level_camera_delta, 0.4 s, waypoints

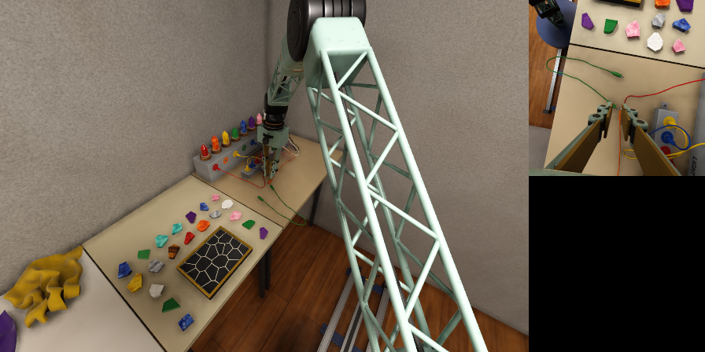R 27 672 834, -5 99 -9, -83 1 55, 22. Base. Head -2 40. Camera 774, 0 64 77, 100 0 0

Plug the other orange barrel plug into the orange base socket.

R504540536500494501499 B500500500
